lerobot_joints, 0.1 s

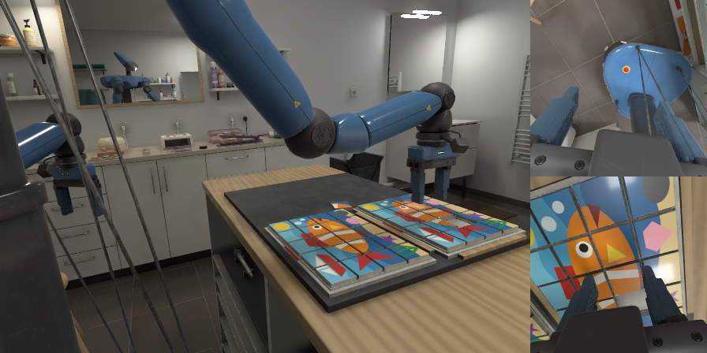R joints 55 31 74 -2 -105 -86, 382 -658 928, -3 -2 -100, 51 -86 0, 56. L joints 1 -31 140 0 -109 -1, 235 217 911, 0 0 -100, 0 -100 0, 94. Torso joints 733. Base. Camera -368 -460 1172, 93 25 -25, 25 -97 -6
{"right_j1.pos": 54.9, "right_j2.pos": 31.3, "right_j3.pos": 73.6, "right_j4.pos": -1.9, "right_j5.pos": -105.1, "right_j6.pos": -85.8, "right_grip.pos": 59, "left_j1.pos": 0.7, "left_j2.pos": -31.5, "left_j3.pos": 140.1, "left_j4.pos": 0.2, "left_j5.pos": -108.6, "left_j6.pos": -0.7, "left_grip.pos": 100, "t1.pos": 732.6, "forward.pos": 0.0, "left.pos": 0.0, "turn_left.pos": 0.0}

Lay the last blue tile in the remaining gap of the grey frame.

{"right_j1.pos": 49.1, "right_j2.pos": 25.4, "right_j3.pos": 83.2, "right_j4.pos": -2.7, "right_j5.pos": -109.9, "right_j6.pos": -76.6, "right_grip.pos": 59, "left_j1.pos": 0.7, "left_j2.pos": -31.5, "left_j3.pos": 140.1, "left_j4.pos": 0.2, "left_j5.pos": -108.6, "left_j6.pos": -0.7, "left_grip.pos": 100, "t1.pos": 732.6, "forward.pos": -0.1, "left.pos": 0.0, "turn_left.pos": 0.0}
